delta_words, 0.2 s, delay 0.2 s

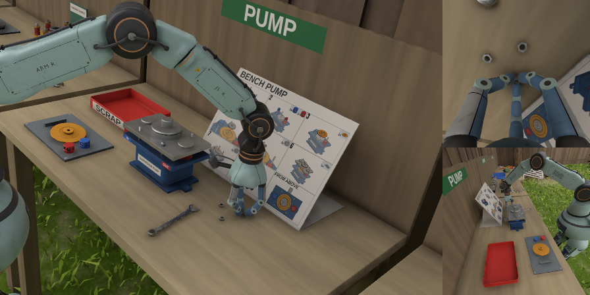R 143 742 1054, 1 100 0, 72 -1 69, 9, tips 0 -12 147, 11 6 147, -12 7 147. Base. Camera 758, 6 48 88, 99 -12 0

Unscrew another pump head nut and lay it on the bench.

R right 0 tipaway 0 open 3t500498500i502502500m498501500
